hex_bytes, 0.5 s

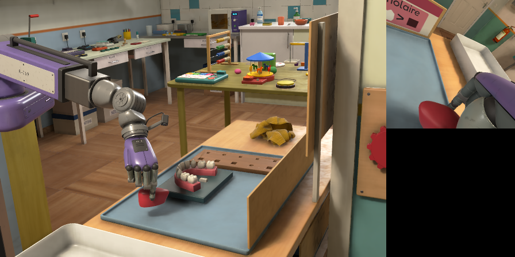R -128 466 998, -1 100 0, 30 0 -95, 14, tips 14 21 122, 15 68 123, 7 32 76, -8 28 69, -16 31 59. Base. Camera 539, -1 30 95, 100 5 0

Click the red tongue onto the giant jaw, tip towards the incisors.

8DD7746937F880236EFFF8008008008008008007FB7FE7D08018057E37FA7FD7EB800800800
